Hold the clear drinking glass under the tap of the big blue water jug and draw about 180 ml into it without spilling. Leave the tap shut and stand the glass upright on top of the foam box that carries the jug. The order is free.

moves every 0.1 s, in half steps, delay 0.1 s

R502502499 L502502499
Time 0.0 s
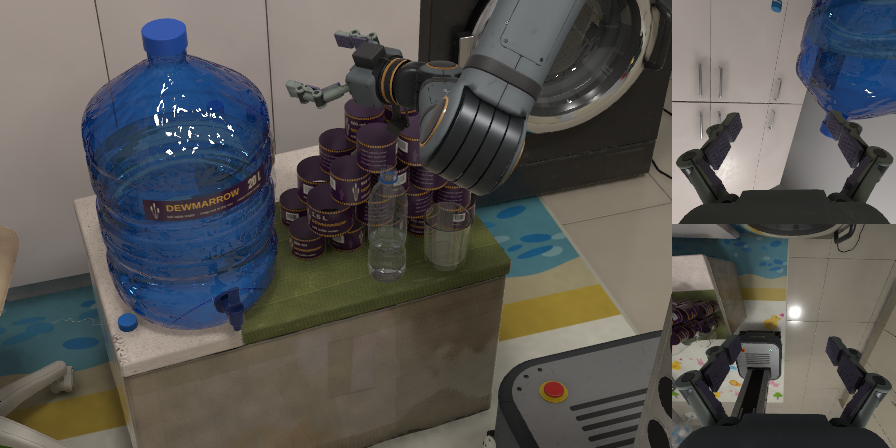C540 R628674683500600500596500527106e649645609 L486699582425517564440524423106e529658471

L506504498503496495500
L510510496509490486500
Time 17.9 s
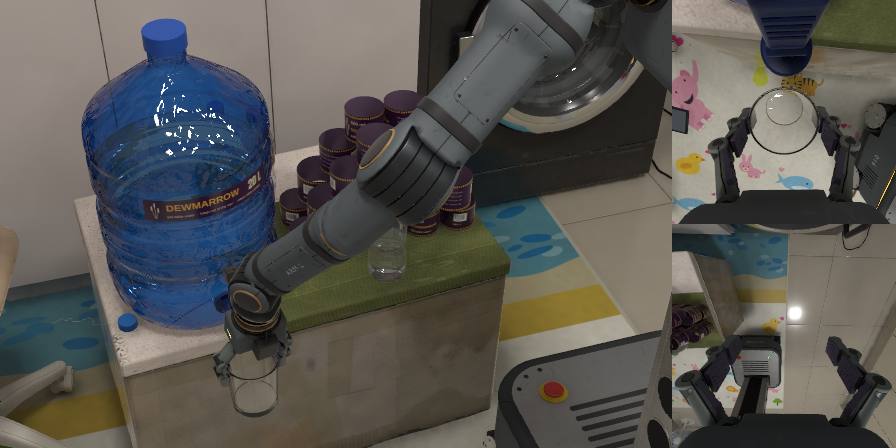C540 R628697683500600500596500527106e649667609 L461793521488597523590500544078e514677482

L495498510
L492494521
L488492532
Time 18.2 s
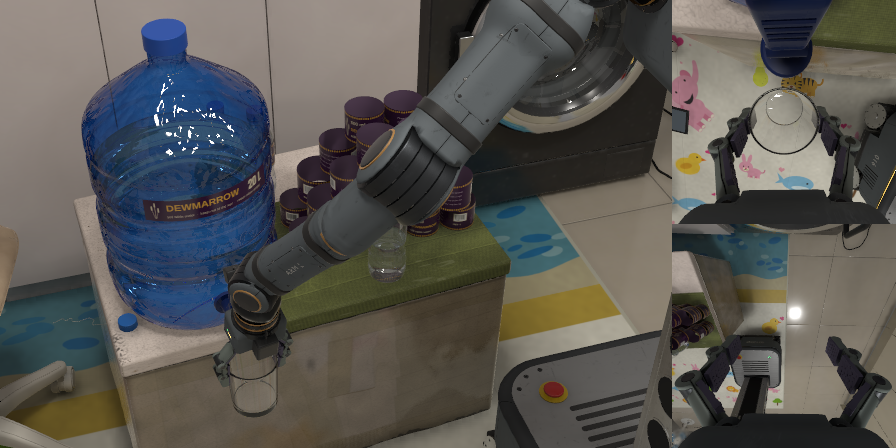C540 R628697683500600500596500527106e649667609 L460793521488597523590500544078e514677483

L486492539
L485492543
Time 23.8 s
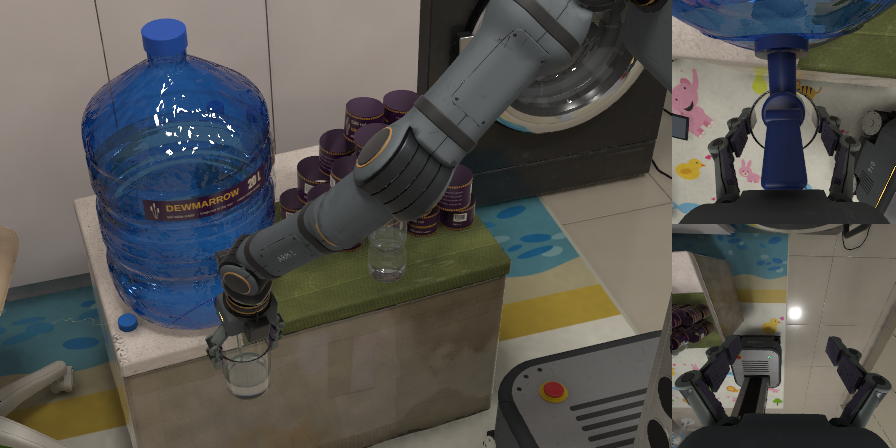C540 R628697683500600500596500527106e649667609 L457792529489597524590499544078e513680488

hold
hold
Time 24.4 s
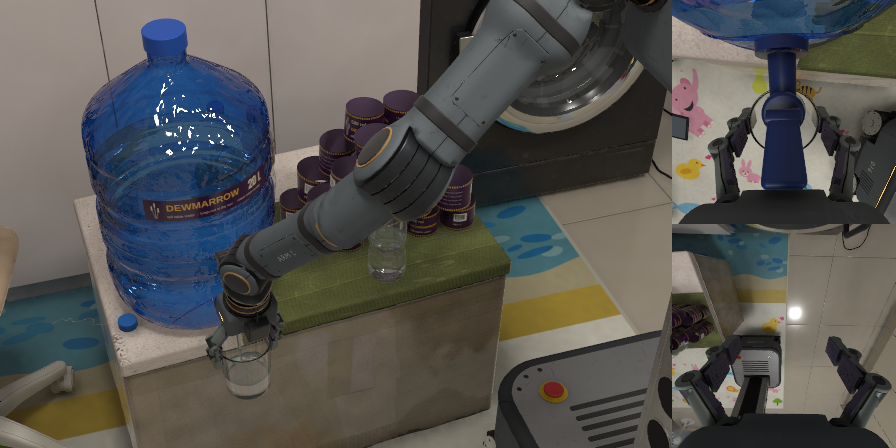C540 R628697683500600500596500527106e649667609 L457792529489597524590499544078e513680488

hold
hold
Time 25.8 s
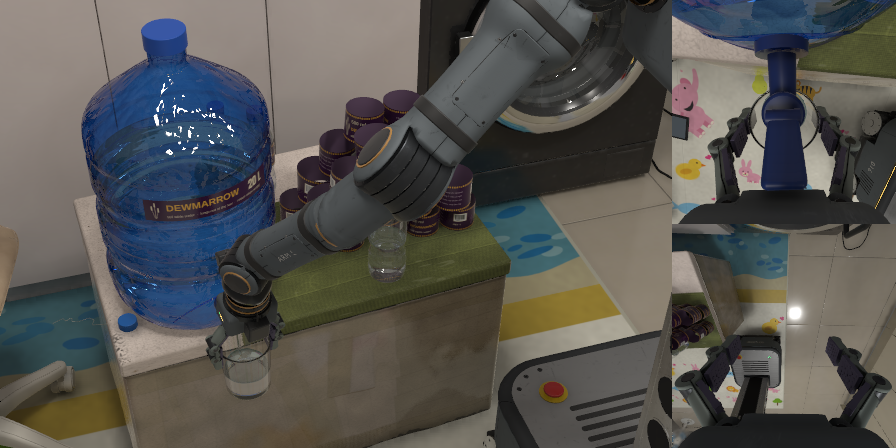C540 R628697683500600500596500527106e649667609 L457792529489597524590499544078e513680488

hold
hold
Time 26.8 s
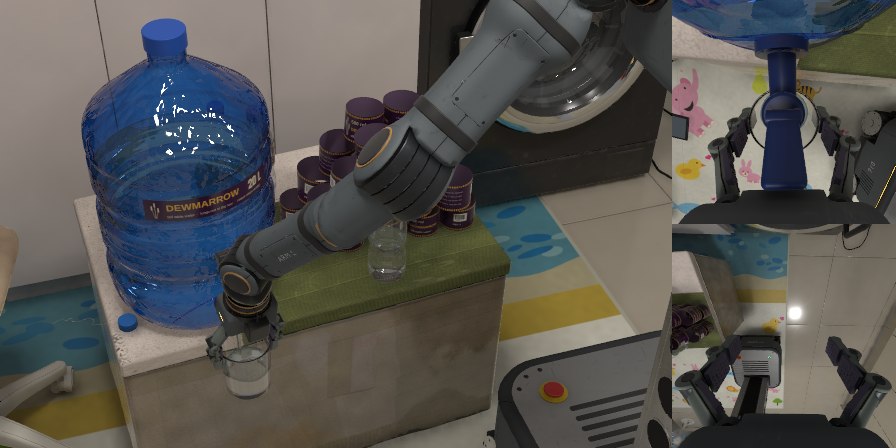C540 R628697683500600500596500527106e649667609 L457792529489597524590499544078e513680488

hold
hold
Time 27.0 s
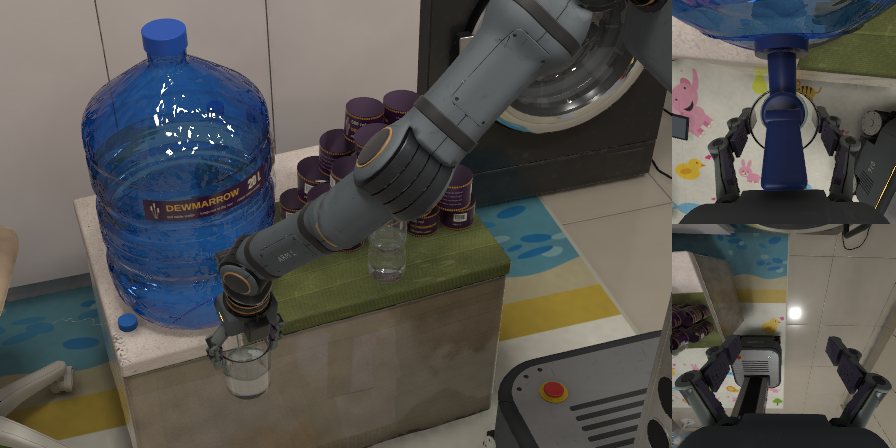C540 R628697683500600500596500527106e649667609 L457792529489597524590499544078e513680488

hold
hold
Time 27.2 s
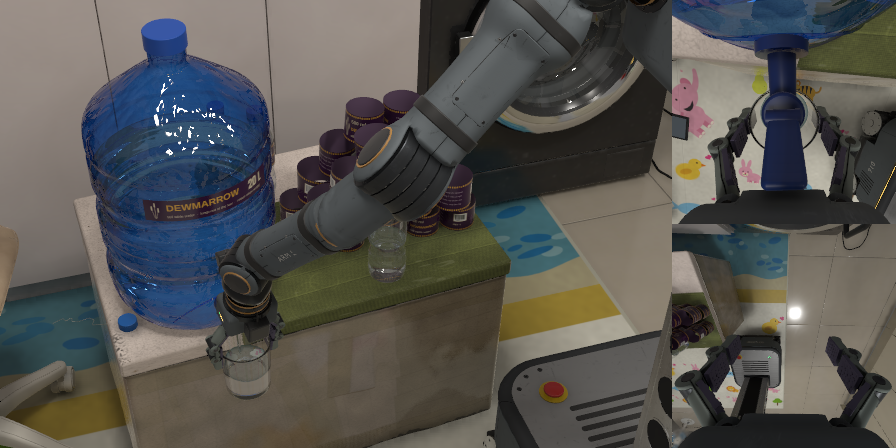C540 R628697683500600500596500527106e649667609 L457792529489597524590499544078e513680488

hold
hold
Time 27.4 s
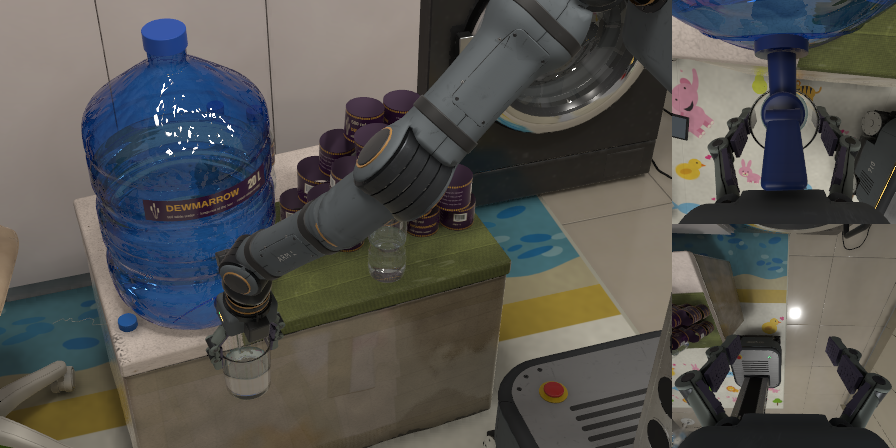C540 R628697683500600500596500527106e649667609 L457792529489597524590499544078e513680488

hold
hold
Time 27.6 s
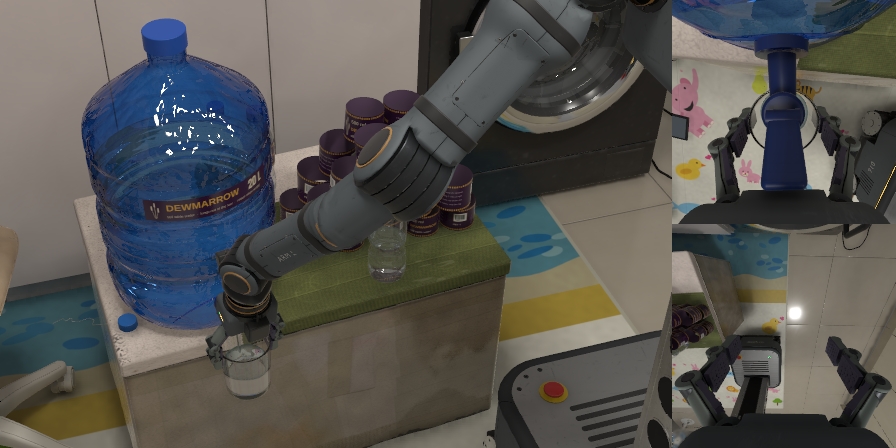C540 R628697683500600500596500527106e649667609 L457792529489597524590499544078e513680488

hold
hold
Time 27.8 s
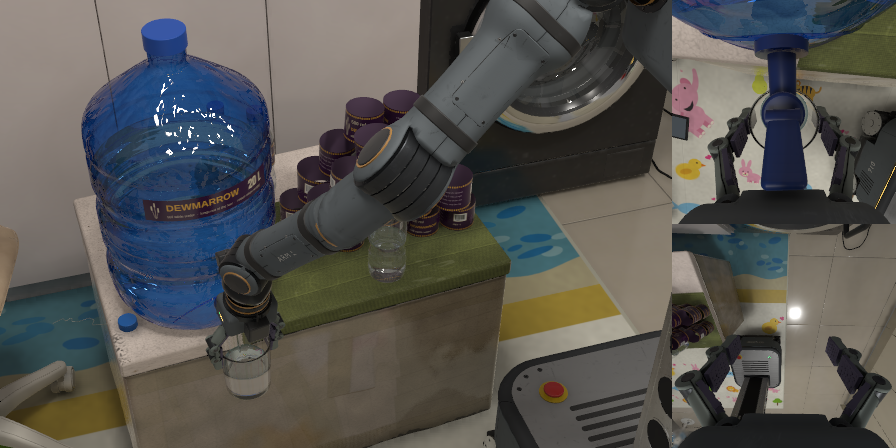C540 R628697683500600500596500527106e649667609 L457792529489597524590499544078e513680488

hold
hold
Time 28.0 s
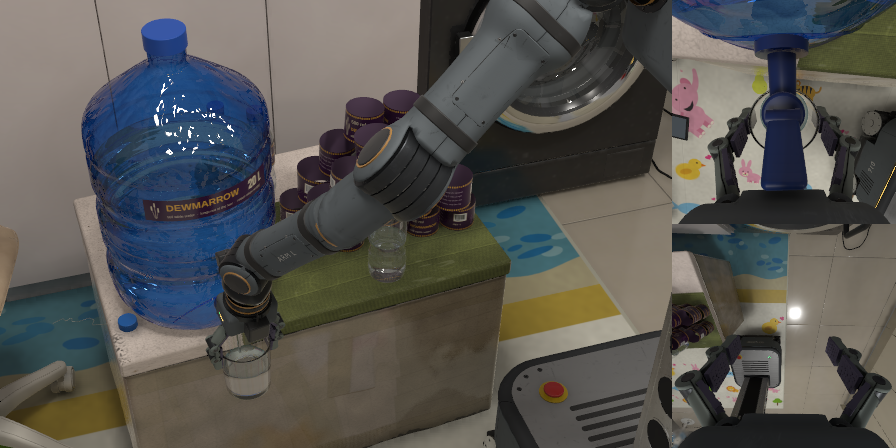C540 R628697683500600500596500527106e649667609 L457792529489597524590499544078e513680488

hold
hold
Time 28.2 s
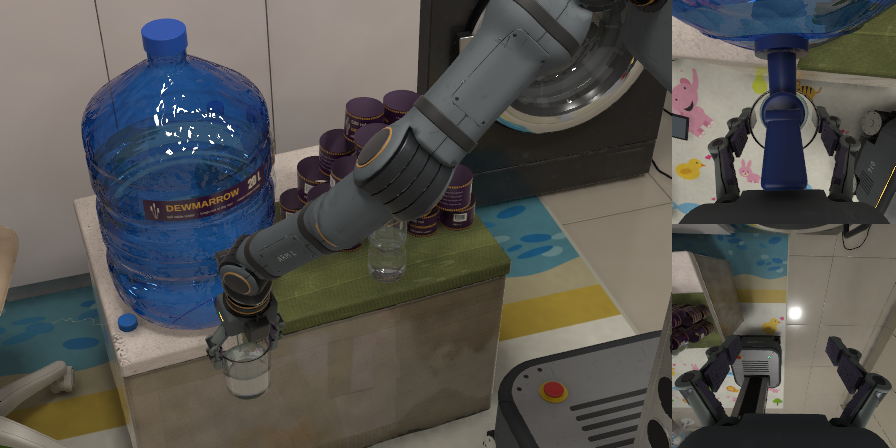C540 R628697683500600500596500527106e649667609 L457792529489597524590499544078e513680488

hold
hold
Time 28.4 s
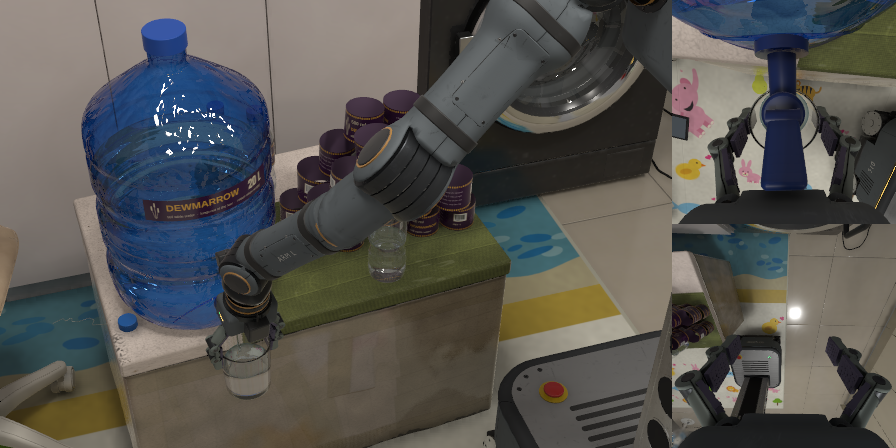C540 R628697683500600500596500527106e649667609 L457792529489597524590499544078e513680488

hold
hold
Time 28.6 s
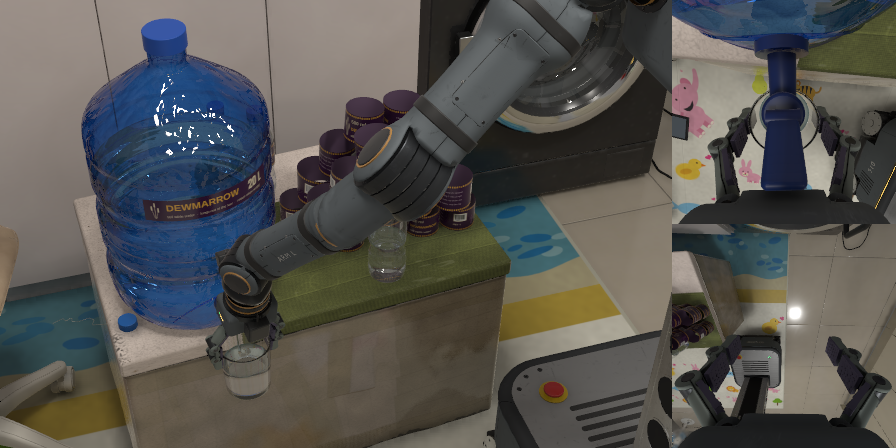C540 R628697683500600500596500527106e649667609 L457792529489597524590499544078e513680488

hold
hold
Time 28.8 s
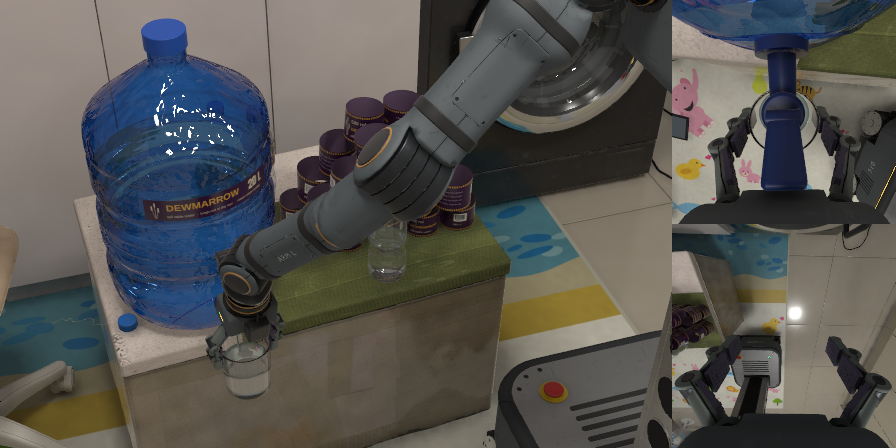C540 R628697683500600500596500527106e649667609 L457792529489597524590499544078e513680488

hold
hold
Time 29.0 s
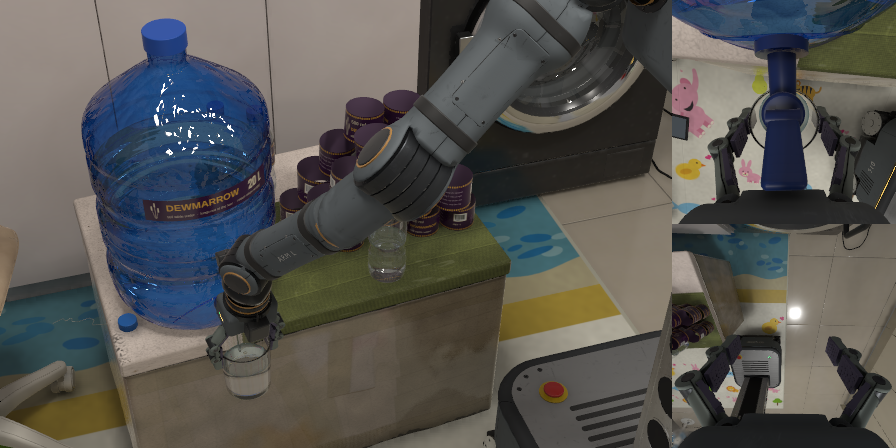C540 R628697683500600500596500527106e649667609 L457792529489597524590499544078e513680488

hold
hold
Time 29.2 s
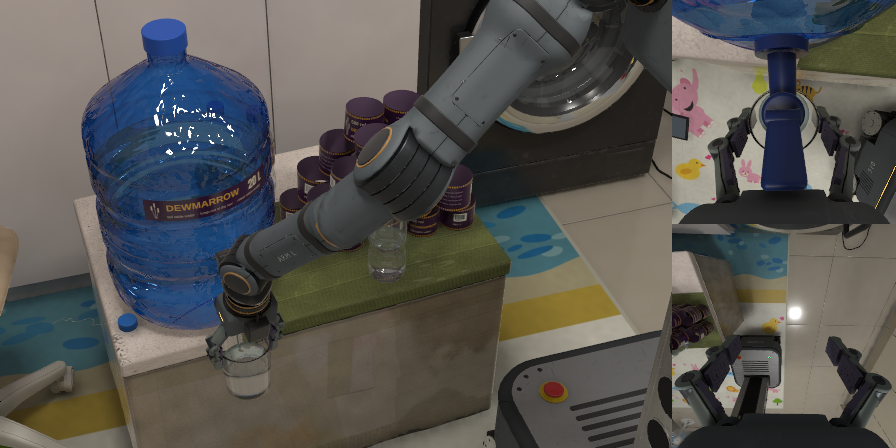C540 R628697683500600500596500527106e649667609 L457792529489597524590499544078e513680488

hold
hold
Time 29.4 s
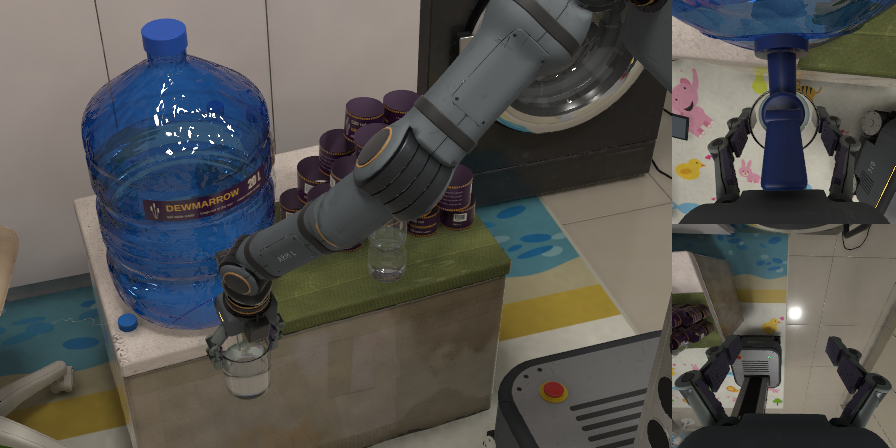C540 R628697683500600500596500527106e649667609 L457792529489597524590499544078e513680488

hold
hold
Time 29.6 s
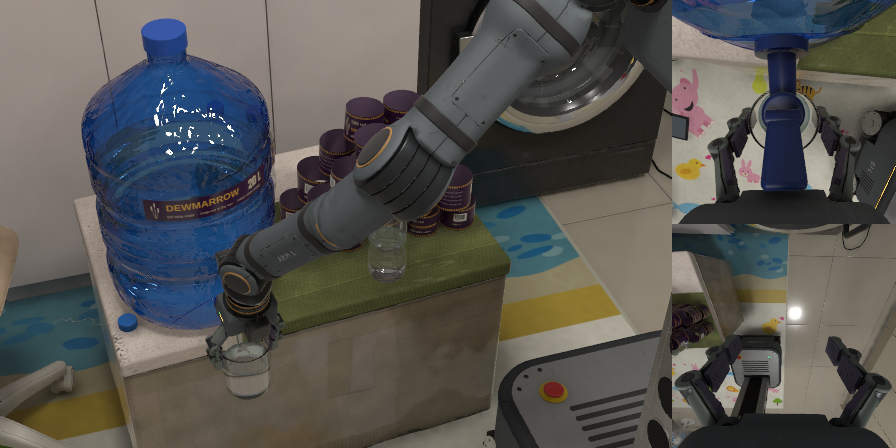C540 R628697683500600500596500527106e649667609 L457792529489597524590499544078e513680488

hold
hold
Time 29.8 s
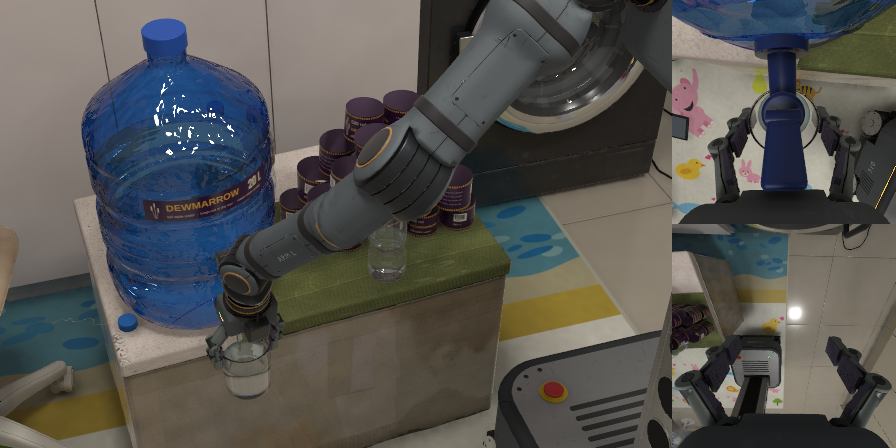C540 R628697683500600500596500527106e649667609 L457792529489597524590499544078e513680488

hold
hold
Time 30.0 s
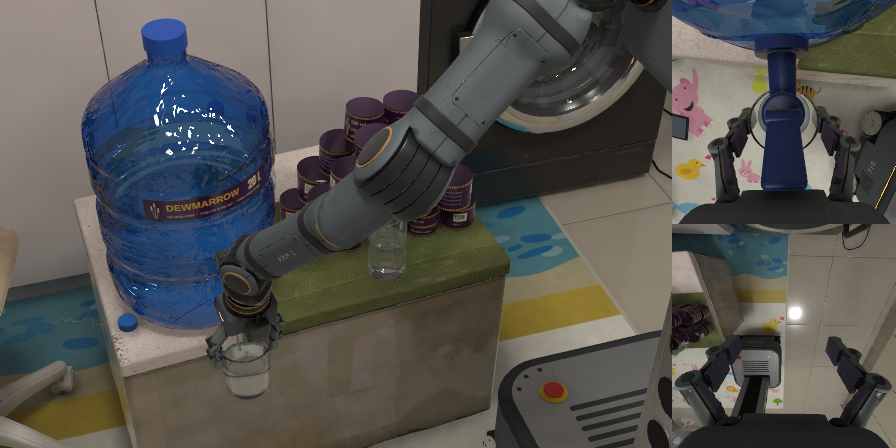C540 R628697683500600500596500527106e649667609 L457792529489597524590499544078e513680488

L497496505
L494492511
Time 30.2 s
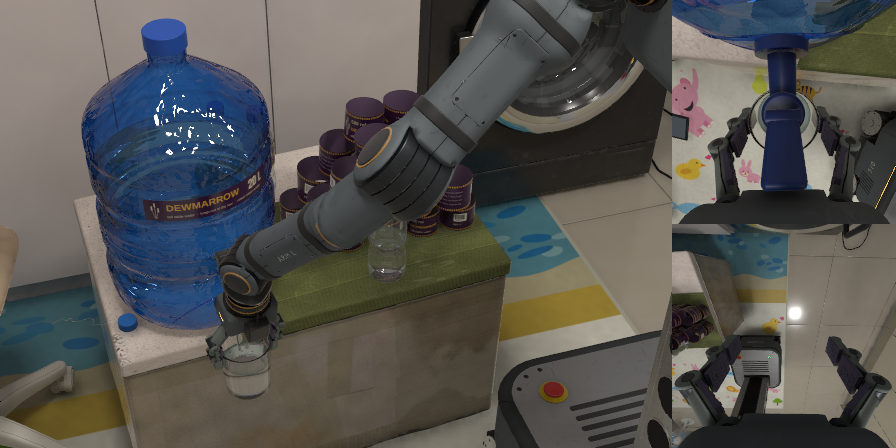C540 R628697683500600500596500527106e649667609 L457792529489597524590499544078e513680488

L492490518
L490490519
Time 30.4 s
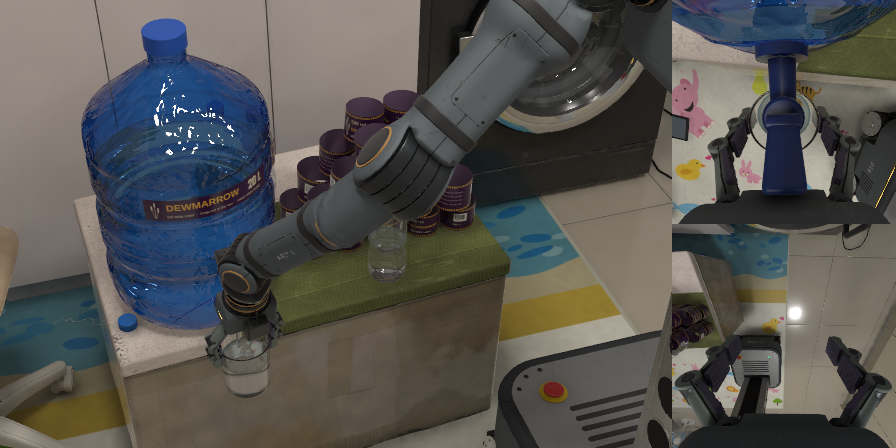C540 R628697683500600500596500527106e649667609 L457792530489597524590499544078e513680488

L492492521
L490494519
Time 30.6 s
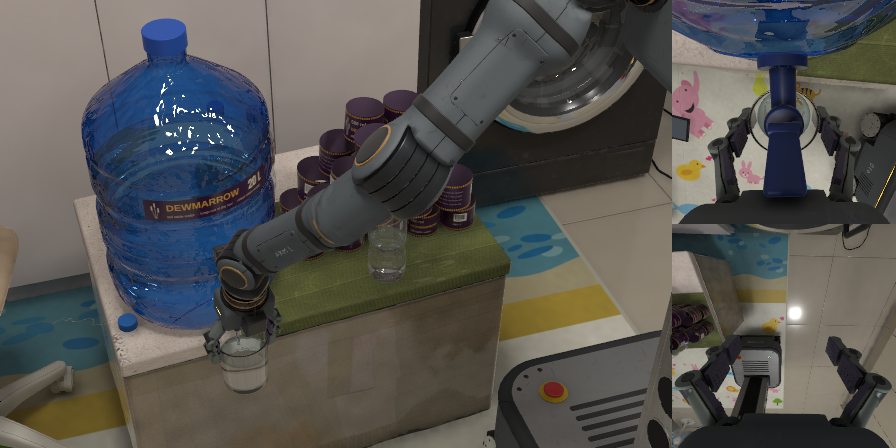C540 R628697683500600500596500527106e649667609 L456791531489596524590499544078e513680489

L492496518
L493496514
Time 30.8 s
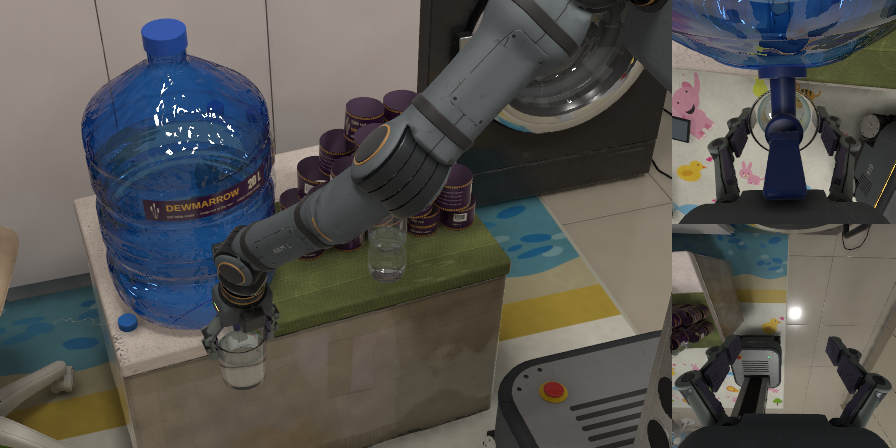C540 R628697683500600500596500527106e649667609 L455791533489596524590499544078e512680490

hold
hold
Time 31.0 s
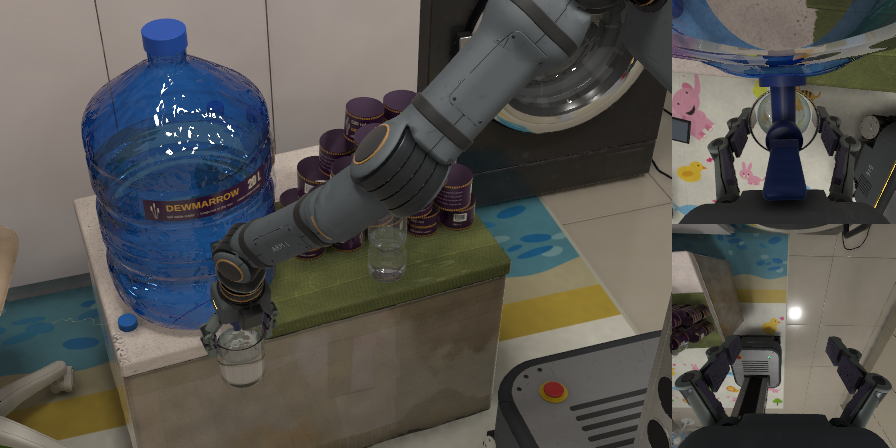C540 R628697683500600500596500527106e649667609 L455791534489596524590499544078e512681491

hold
L507498486
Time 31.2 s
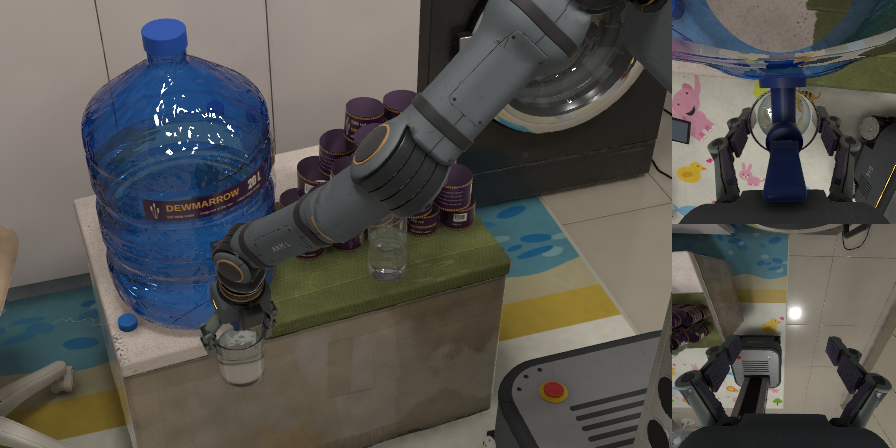C540 R628697683500600500596500527106e649667609 L455791534489596524590499544078e512681491

L513500470
L525502446
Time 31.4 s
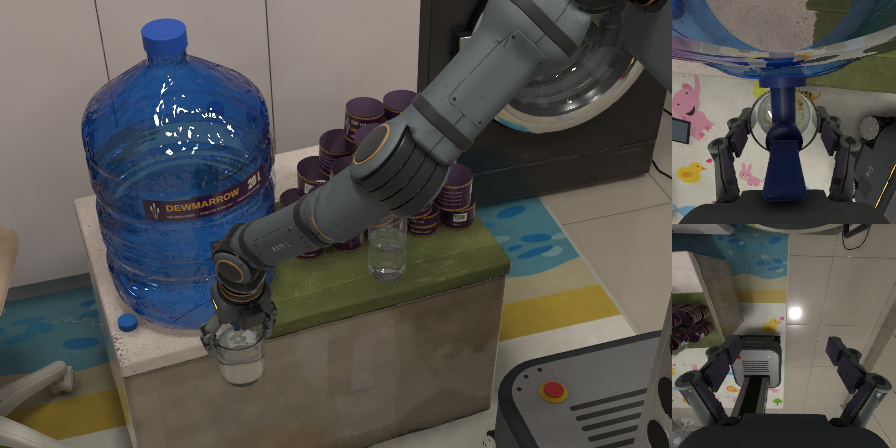C540 R628697683500600500596500527106e649667609 L455791533489596524590499544078e512681491

L537504433
L551500437
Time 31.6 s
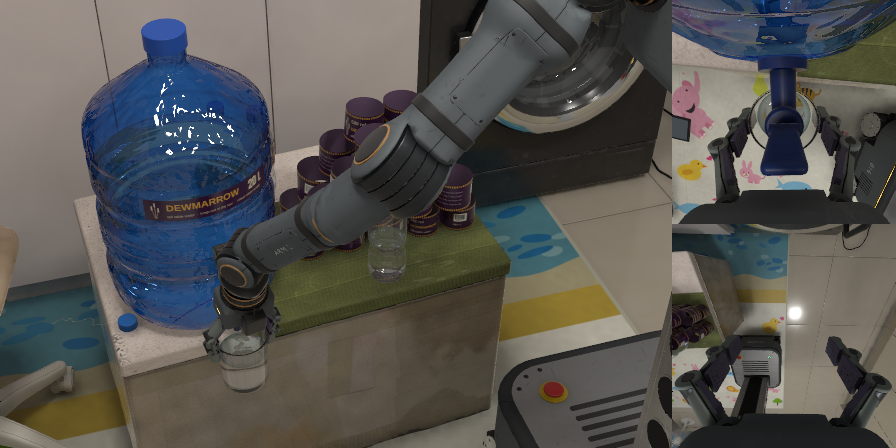C540 R628697683500600500596500527106e649667609 L457791530489596524590500544078e513680488

L565492453
L575482485
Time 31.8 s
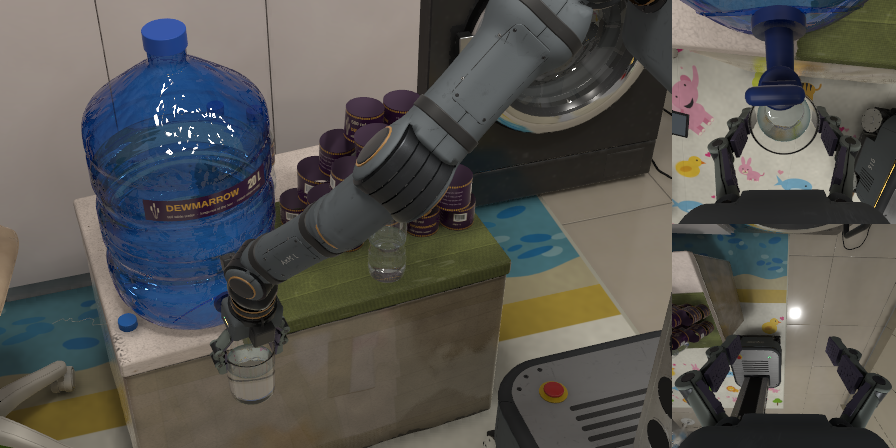C540 R628697683500600500596500527106e649667609 L460792525489596524590500544078e513677484

L580472512
L580466533
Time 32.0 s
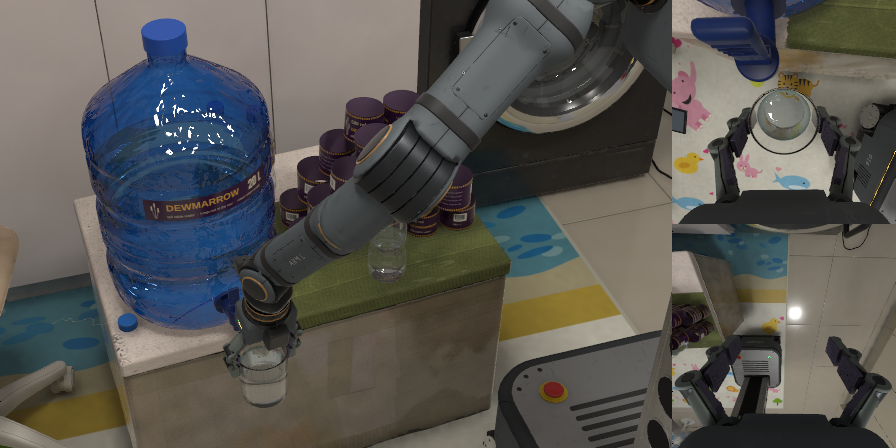C540 R628697683500600500596500527106e649667609 L466790523488596524590500544078e513674480

L578460546
L573456553
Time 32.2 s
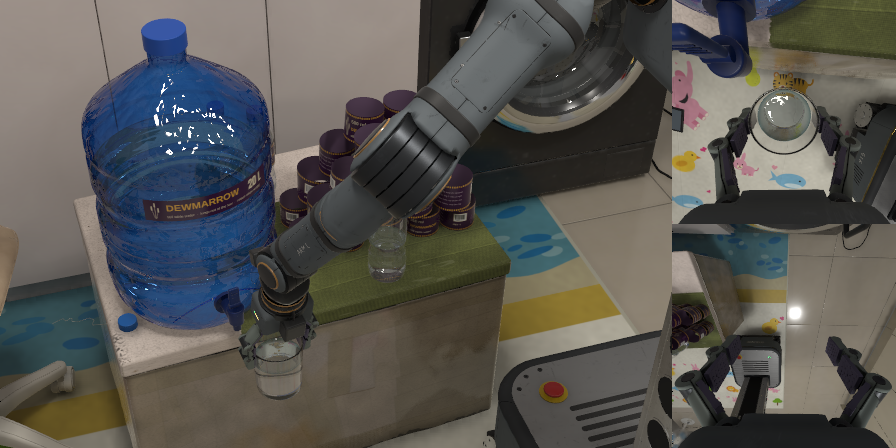C540 R628697683500600500596500527106e649667609 L471788526488597523590500544078e512670477

L567450558
L563448559
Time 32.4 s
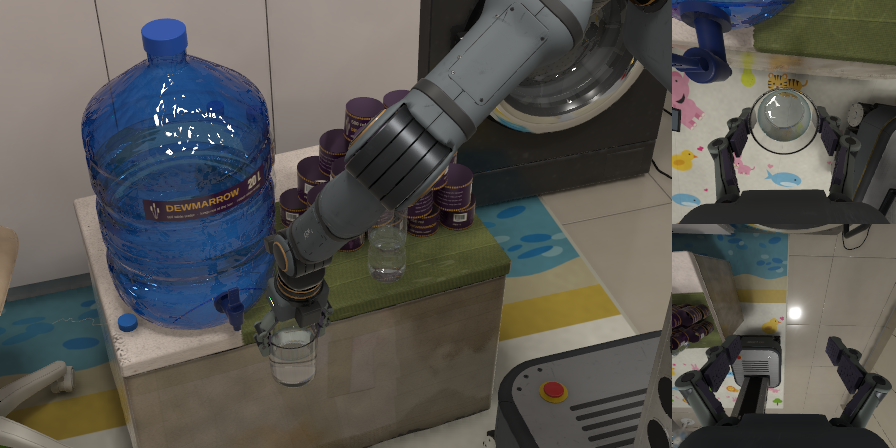C540 R628697683500600500596500527106e649667609 L477785530488597523590500544078e511666475

L559446560
L552450566
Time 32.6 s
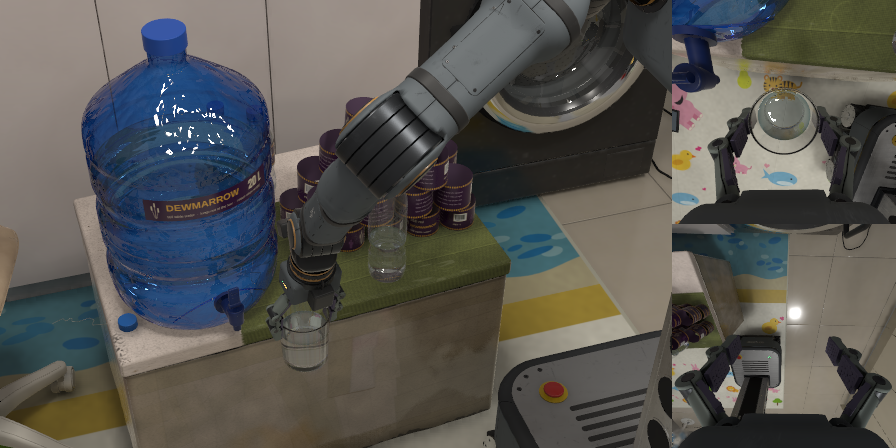C540 R628697683500600500596500527106e649667609 L481781534489597524590500544078e508662476

L545454572
L529464581
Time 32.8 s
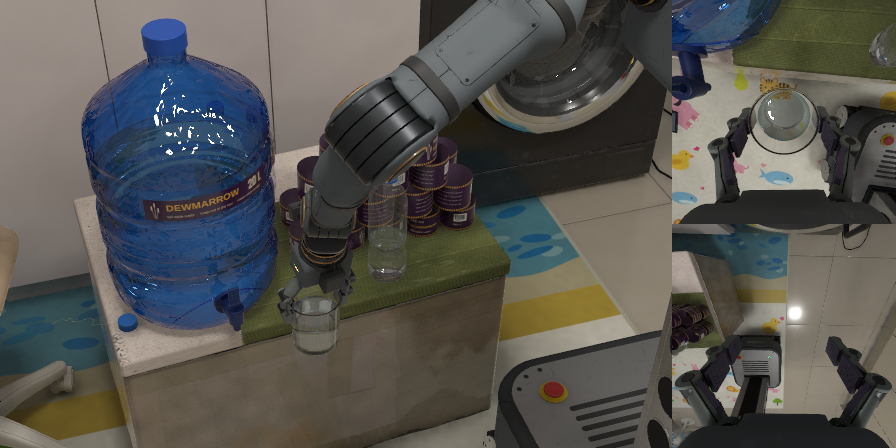C540 R628697683500600500596500527106e649667609 L485777539489597523590500544078e506659477

L514474589
L503482594
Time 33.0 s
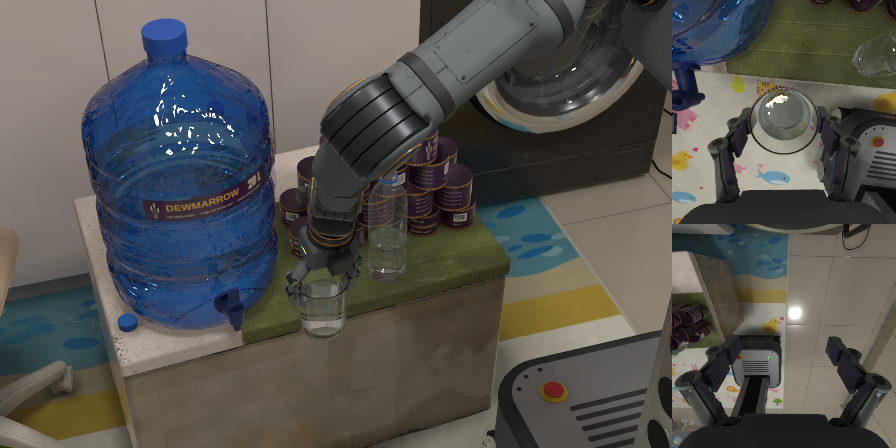C540 R628697683500600500596500527106e649667609 L487774545489597523590500544078e504659478

L497486596
L495488597
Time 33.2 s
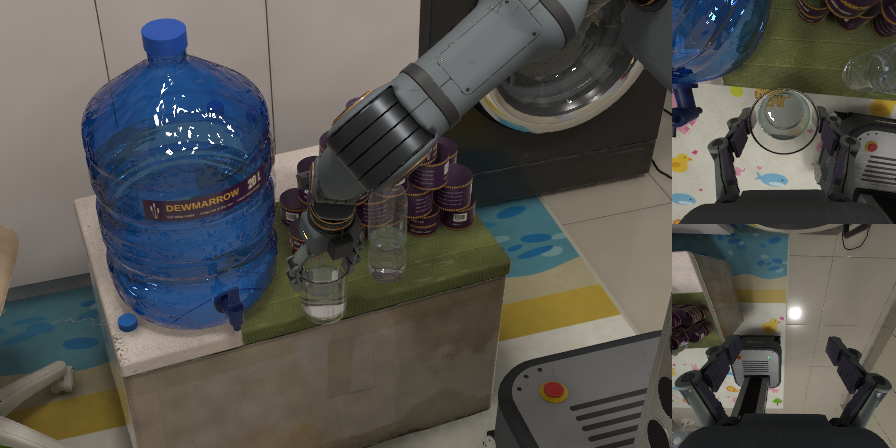C540 R628697683500600500596500527106e649667609 L487773552489597523590499544078e506663479

L494492596
L496510583
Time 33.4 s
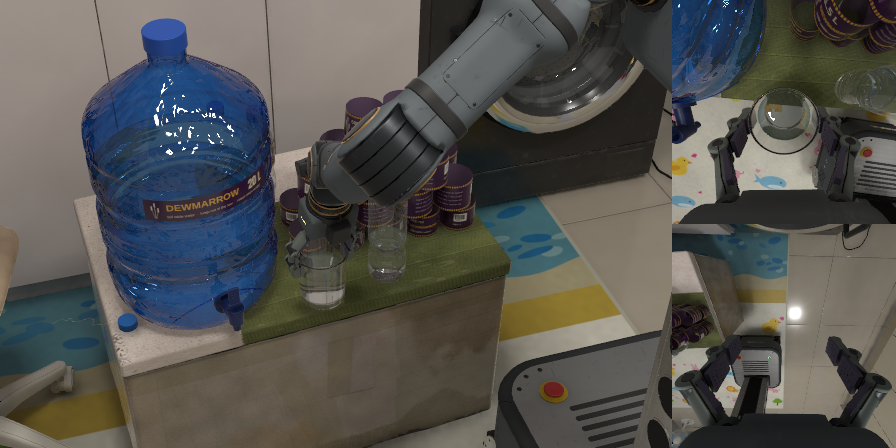C540 R628697683500600500596500527106e649667609 L487772559489597523590499544078e509669481

L497528566
L500540543
